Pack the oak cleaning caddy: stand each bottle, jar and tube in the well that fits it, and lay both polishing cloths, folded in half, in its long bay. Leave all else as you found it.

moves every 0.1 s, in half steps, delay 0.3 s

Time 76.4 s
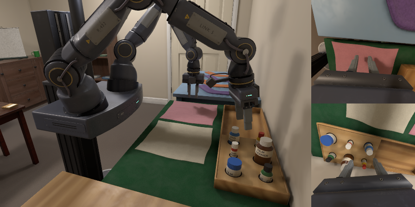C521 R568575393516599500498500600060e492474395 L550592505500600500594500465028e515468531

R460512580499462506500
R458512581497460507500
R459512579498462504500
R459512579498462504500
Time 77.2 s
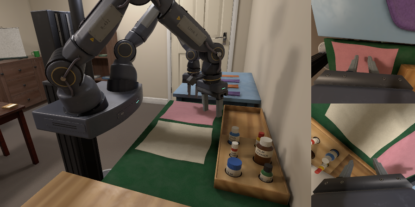C521 R552580427508600504445501584060e491471406 L550592505500600500594500465028e515468531

R461512577496462505500
R461512577497462502500
R462512576497462502500
R464520575497464502500
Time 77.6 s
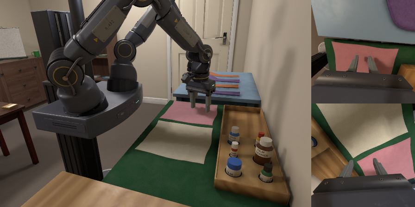C521 R544583444503600503424501565060e491472414 L550592505500600500594500465028e515468531

R467528566497468502500
R478534542498480501500
R489532520498490501500
R496520505500496500500
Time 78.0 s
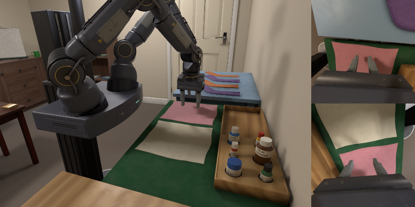C521 R537587460501600501410500543060e492475424 L550592505500600500594500465028e515468531

R498508501
hold
hold
hold
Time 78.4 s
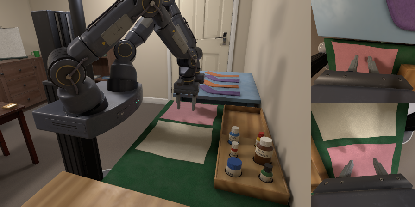C521 R535593464500600500407500536060e494478426 L550592505500600500594500465028e515468531

R497514495500502500468 L503512493500502500500
R499528491 L508530487
R498542487500502500500 L509544484500504500500
R501540487 L507546488
R499534488500502500500 L501538494
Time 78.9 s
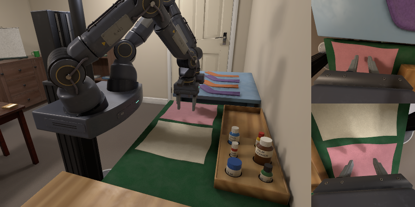C521 R535595464500600500407500536060e495480427 L550594504500600500593500464028e518470530

R500522493 L499526498
R498512497 L497512499
hold
hold
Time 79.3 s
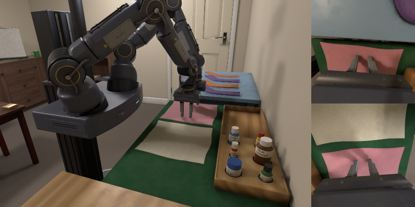C521 R535603461500600500407500538028e498484427 L552603502500600500593500463028e524476528

R497502499500500500495 L499502498500500500495
hold
hold
hold
R499504498500500500495 L497502499500500500495
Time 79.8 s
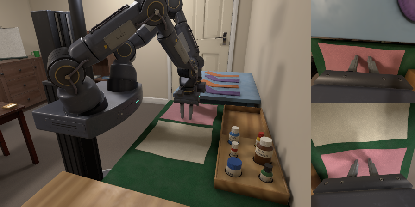C521 R535603461500600500407500538028e498484427 L552603502500600500593500463028e524476528

hold
R499502498500500500495 L497502499500500500495
hold
R497502499500500500495 L497502499500500500495
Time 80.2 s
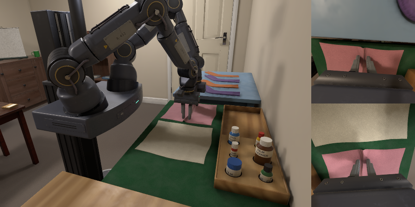C521 R535603461500600500407500538019e498484427 L552603502500600500593500463019e524476528

hold
R497504499500500500497 L497502499500500500497
hold
R497502499500500500497 L497502499500500500497
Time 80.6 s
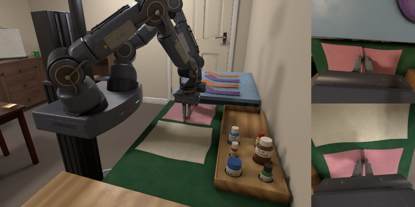C521 R536603461500600500407500538010e498484427 L552603502500600500593500463010e524476528

hold
hold
hold
R497486499 L497484499
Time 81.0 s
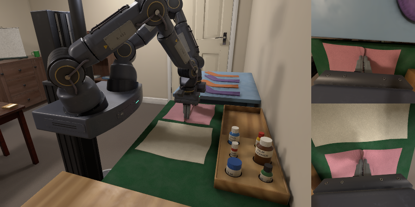C521 R536603461500600500407500538002e498484427 L552603502500600500593500463002e524476528

R497464499500500500504 L497464499500500500504
R497434499 L497436499
R498414497499500498500 L498414497
R504406492 L506404491
R514408485498500497500 L513406484499500496500
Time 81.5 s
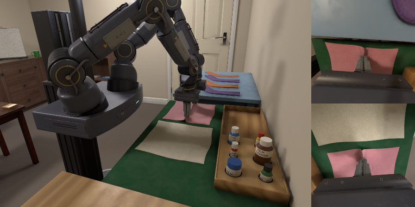C521 R536597461500600500407500538002e496480426 L552597502500600500593500463002e520471529

R530414473498500494500 L530414473497498492500
R541424460496498491500 L541424460496498491500
R555438449494498487500 L553440450495498489500
R563454443493498486500 L560454442495500486500
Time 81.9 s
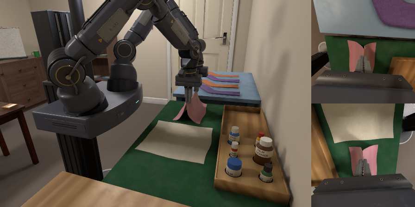C521 R539578459503600499407503538002e489471420 L555578499503600499593497463002e509462531

R569464438493498483500 L567466438493498483500
R572472435492498481500 L570472436492498481500
R573480433493500478500 L572480435491500480500
R573486433493500478500 L573484436493500478500
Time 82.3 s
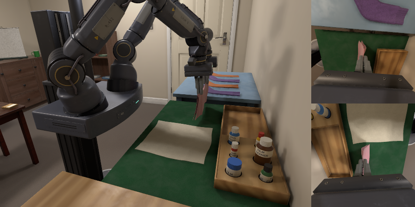C521 R552567447512599495408513536002e487468415 L568567488512599495592487464002e510462527

R574490435491500477500 L573490436491500477500
R574494435490500475500 L574494435490500475500
R574498435490500475500 L574498435490500475500
R574500435490500475500 L576500434491500472500
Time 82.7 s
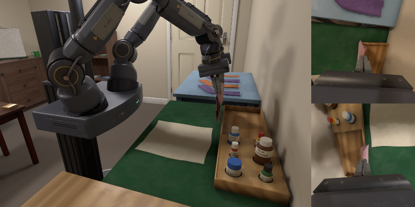C521 R568564434527596489411529534002e489469412 L584564475526596490590472466002e516465521

R574500438490500475500 L573502436492500474500
R571504437490500475500 L571504437490500475500
R563514447493498478500 L563514447491500480500
R553526457494498485500 L554528459493500483500
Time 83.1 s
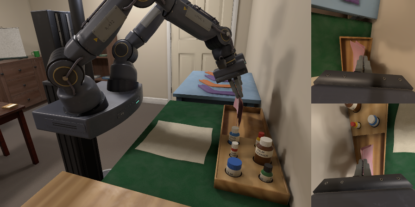C521 R584564420543589483417546532002e493474411 L600565461543589484583454468002e523470512

R537538473496500491500 L537538473
R520542487 L520542487
R494542499500500500500 L494540502
R474538508502500503500 L473538511502500503500
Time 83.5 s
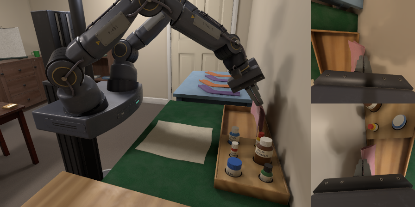C521 R596570411553583480423556529002e498481411 L612570452553583480577444470002e529477504

R459538514504500509500 L459538514504500509500
R455542516506500513500 L454542514505498514500
R455546516506500515500 L454546517506498515500
R455546516506500515500 L455546516507500517500
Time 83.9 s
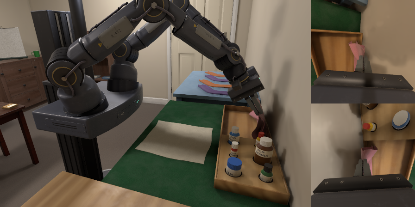C521 R592578413551584481421554530002e499483413 L608579454550584481579446470002e531479502

R454546517507500517500 L454546517507500517500
R454544517507500517500 L455544516506500515500
R455544516506500515500 L455544516507500514500
R457542515506500515500 L455542516506500515500
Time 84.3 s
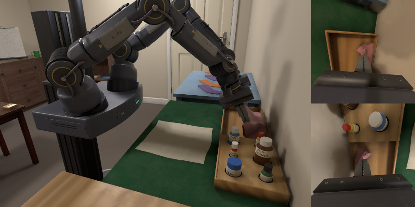C521 R584587415542589484417545532002e500484412 L600587457541590484584456468002e532480502

R465534512506500513500 L465534512505500514500
R474522508504500509500 L475522510504500509500
R485512503 L486510505
R494502502
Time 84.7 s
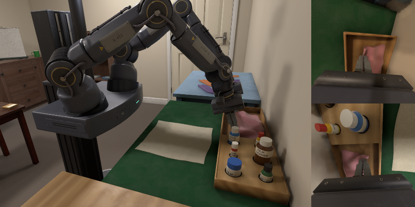C521 R575597419531594488412533533002e502488410 L591597460530595488589467467002e534484503

hold
hold
R499498498502500499513 L499498498500500500513
hold
hold
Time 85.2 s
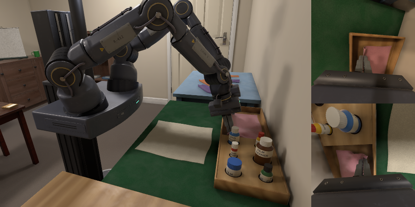C521 R573599420529595489411531534002e502488409 L589599461529595489589469466002e534484503

hold
hold
hold
hold
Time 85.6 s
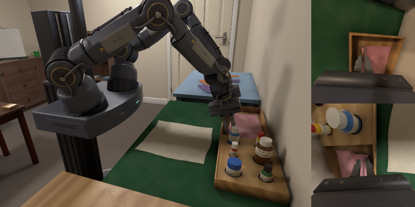C521 R574599420529595489411531534015e502488409 L589599461529595489589470467015e534484503

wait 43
R497496499 L497496499
R494482502 L494482502
R489464502499500503500 L488464501501500502500
R476444500502500506500 L476444500503500505500
R459440494503500508500 L458438492503502508500
R436454481504500509500 L436452481504502509500
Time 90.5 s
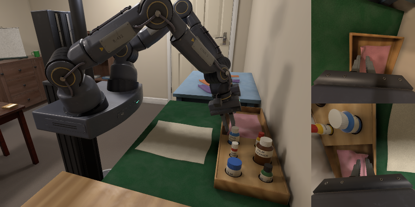C521 R573596420529595489411531534015e502487409 L589597461528595490589470467015e534483503

R418480471505500511500 L419478470505502511500e482476491
R407494462505502511500 L410494464506500513500
R407496462505502511500 L408496464503500512500
R409496465503502512500 L410496464503502512500
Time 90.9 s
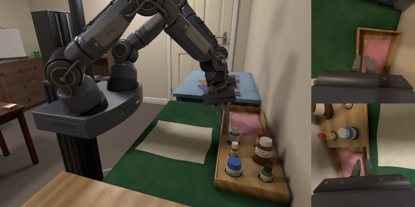C521 R561586417522597492409524534015e494476402 L577586458522597492591477465015e527474505

R406498465505502514500 L408498464505502511500
R409498465505500514500 L408498464505500511500
R410498464505500511500 L410498464503500512500
R409498465505502511500 L410498464503502512500
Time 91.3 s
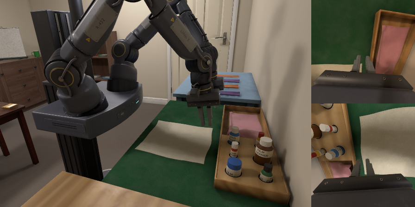C521 R542586409514599495408515536015e486468394 L558586450514599495592486463015e524470499

R409502465503502512500 L409502465505502511500
R415514468503500512500 L415512468505502511500
R424524470505500511500 L425522471505500511500
R450530480 L452528482503500508500
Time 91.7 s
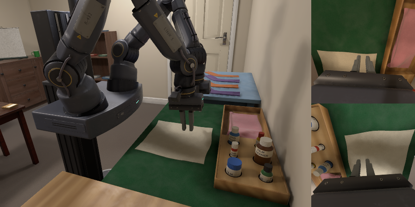C521 R524586402506600498407506537015e478463387 L540586442506600498593494463015e521468493

R477526491 L477528491
R493516500 L494518499
R497506502 L497506499
L498500501
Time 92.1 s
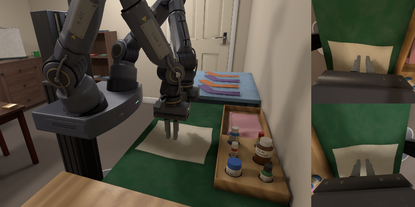C521 R513592397501600500407501538015e477464383 L529591438500600501593500462015e521471485

R498500501
hold
hold
hold
hold
